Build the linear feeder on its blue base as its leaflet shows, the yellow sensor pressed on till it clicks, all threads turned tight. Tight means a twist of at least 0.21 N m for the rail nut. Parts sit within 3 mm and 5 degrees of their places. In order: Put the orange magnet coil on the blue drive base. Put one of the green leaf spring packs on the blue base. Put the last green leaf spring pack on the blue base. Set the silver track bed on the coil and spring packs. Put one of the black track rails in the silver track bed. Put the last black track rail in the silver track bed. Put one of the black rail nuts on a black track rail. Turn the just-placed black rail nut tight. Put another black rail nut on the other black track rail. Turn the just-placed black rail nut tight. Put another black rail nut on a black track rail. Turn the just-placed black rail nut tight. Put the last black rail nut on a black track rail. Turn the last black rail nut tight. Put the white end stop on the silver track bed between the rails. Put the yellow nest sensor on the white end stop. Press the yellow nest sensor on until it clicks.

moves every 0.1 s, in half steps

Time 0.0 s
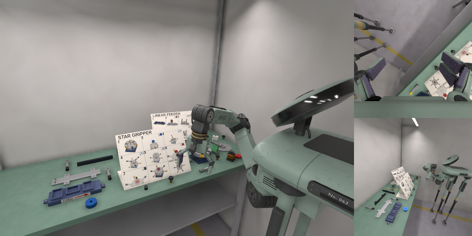C520 R522619424491599496409493540120e586591487

R500500500500500500460
R505500509502496499460
R515500523502490499460
R530502545504480499460
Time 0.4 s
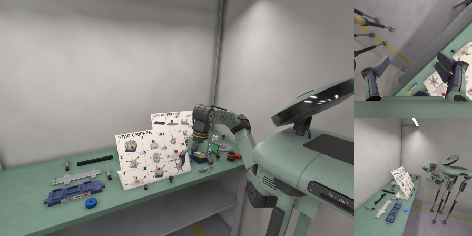C520 R524619427491600497407493535102e587593488

R546502570509466495500e536544529
R558504589510452493500e562542525
R563508600510444491500e591530517
R566512602508436493500e610522505
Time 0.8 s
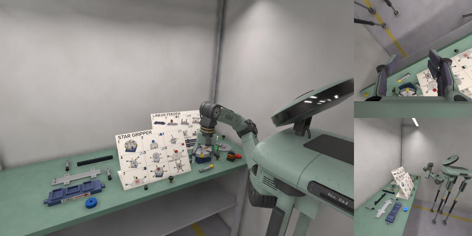C520 R536621446495600501400495499074e600601493

R566514602509430495500e618522496
R566516602512426497500e615522487
R566518603514422498500e610532484
R565520600516422497500e604532478
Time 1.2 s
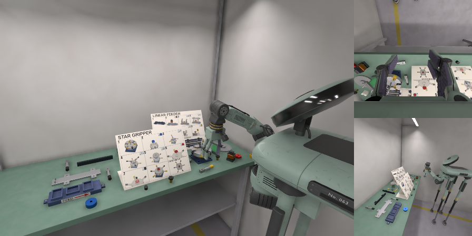C520 R550624468495600506415499447074e624607492

R565522600520420496500e600532470
R563522600524420495500e592532466
R563522598527420492500e589524457
R563524598530422487500e589508442
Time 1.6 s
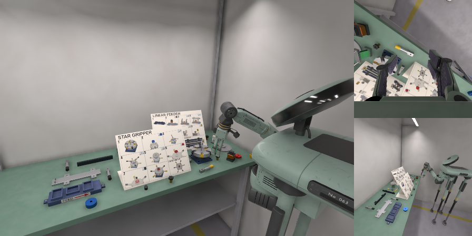C520 R564629489492598519459514410074e644615485

R566526602530422483500e590496430
R563528600527424477500e576484427
R563530600524426474500e564476427
R563532600520430469500e548472436
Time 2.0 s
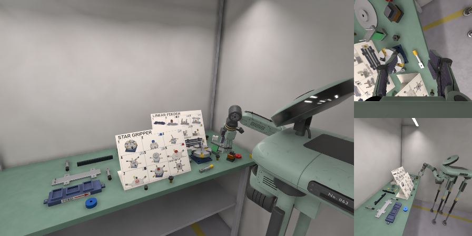C520 R577636510494595531515532406074e660612470

R565532600518434463500e528486460
R564534596514442454500e505494490
R563536594510452443500e484486511
R559536587508462435500e470470519
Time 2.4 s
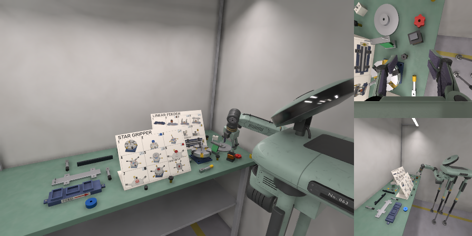C520 R591643530514591539561523424074e662610467

R555534582505468434500e461464522
R545528566501478448500e468482524
R531520547500486465500e480502523
R516510526501492481500
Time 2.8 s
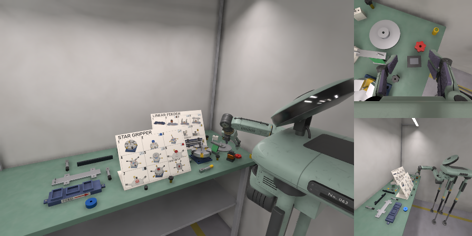C520 R599648541535583542575502434074e656606471

R505504511
hold
R500500500
hold
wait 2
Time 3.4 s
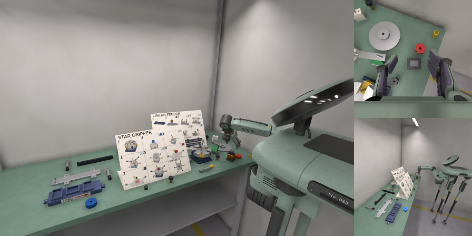C520 R600649542537582543576500435074e655607472

R500510500500498500496
R501522498500498500490
R503538497500498500500
R503552497500496500500
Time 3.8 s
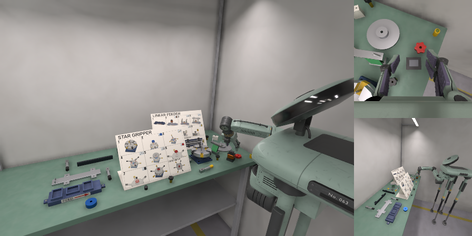C520 R600653542537582544577500436064e657609472

R501560498
R501560498501498502496e509524502
R500552500
R500540500
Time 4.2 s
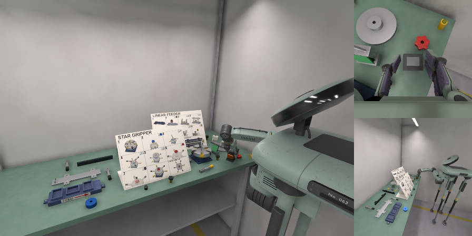C520 R600665542536582545578500437060e659614472

R500528500500500500500
R500514500
hold
hold
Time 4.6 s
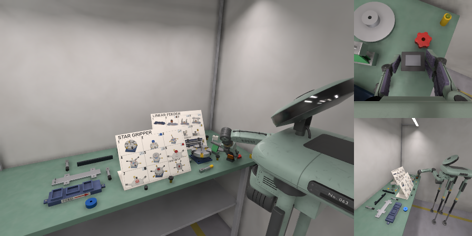C520 R600669542536582545578501437060e659616473

hold
R500500500500500500460
R500500500500500500460
R500500500500500500460
R500500500500500500460
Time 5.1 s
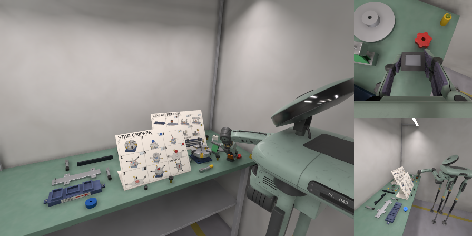C520 R600669542536582545578500437047e659616473

R500500500500500500460
R500500500500500500490
R500500500500500500490
R500500500500500500490
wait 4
R500494500
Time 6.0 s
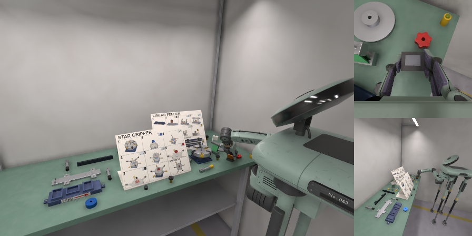C520 R600669542536582545578500437047e659616473

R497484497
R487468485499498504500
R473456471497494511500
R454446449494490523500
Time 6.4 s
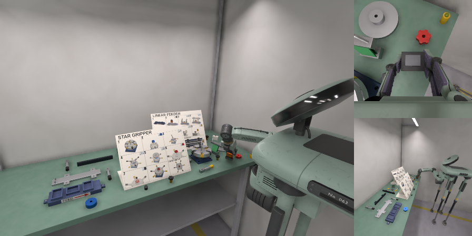C520 R596663537530585544579504439047e659615472

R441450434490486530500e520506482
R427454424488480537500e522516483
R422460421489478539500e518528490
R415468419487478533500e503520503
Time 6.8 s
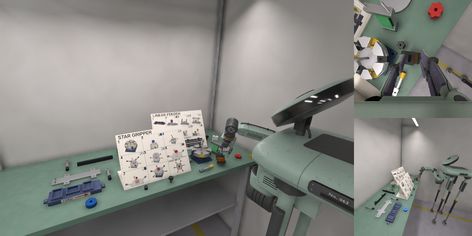C520 R581653521501592540584521450037e664618469

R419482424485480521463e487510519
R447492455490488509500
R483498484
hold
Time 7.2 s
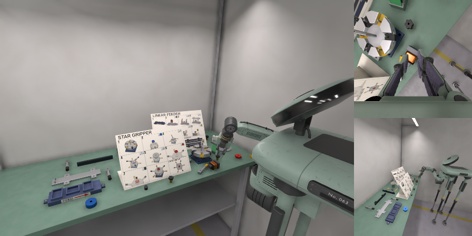C520 R572651513492593535586524455018e661619471

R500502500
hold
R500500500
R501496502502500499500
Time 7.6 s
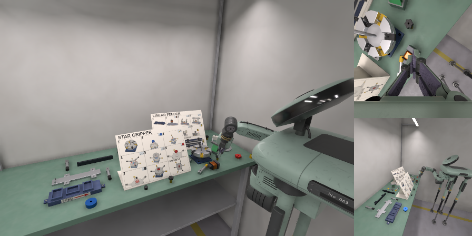C520 R572651513492593535586524455000e661619471

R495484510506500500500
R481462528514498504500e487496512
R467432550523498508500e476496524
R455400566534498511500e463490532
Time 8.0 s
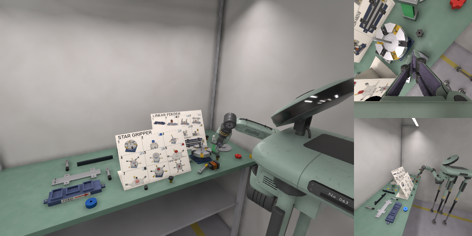C520 R567640521489588546585533459000e659618474

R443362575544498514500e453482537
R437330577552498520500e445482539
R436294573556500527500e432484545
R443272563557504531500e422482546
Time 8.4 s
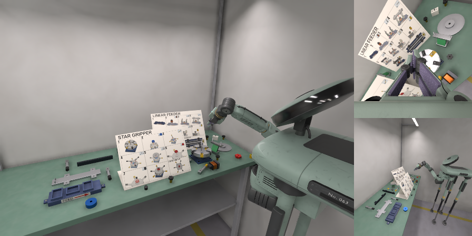C520 R555602537476563574578557476000e647614483

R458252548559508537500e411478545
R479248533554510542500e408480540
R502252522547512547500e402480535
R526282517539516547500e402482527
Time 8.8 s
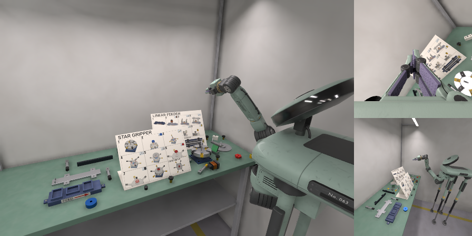C520 R552551543469526592556583495000e626609491

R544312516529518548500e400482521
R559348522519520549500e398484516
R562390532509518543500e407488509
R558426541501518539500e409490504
